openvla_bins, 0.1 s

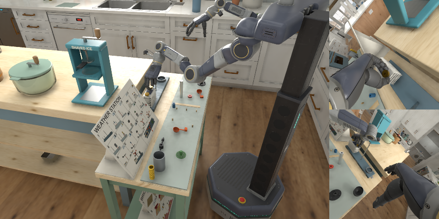R 211 -493 1609, -15 81 57, -97 0 -25, 96, tips 15 -12 123, 21 106 124, 4 106 125, -13 107 122, -28 104 102. L -84 -141 1486, 2 80 60, 52 -52 68, 20, tips 15 -29 125, 24 -64 127, 6 -65 126, -10 -40 66, -21 -39 60. Base. Camera 1705, -2 -80 -61

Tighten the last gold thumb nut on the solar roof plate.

128 128 128 128 128 128 255 128 128 128 128 128 128 128 128 128 128 128 128 128 128 128 128 128 129 129 153 147 9 129 122 126 127 131 127 128 131 126 128 128 127 128 129 127 128 128 128
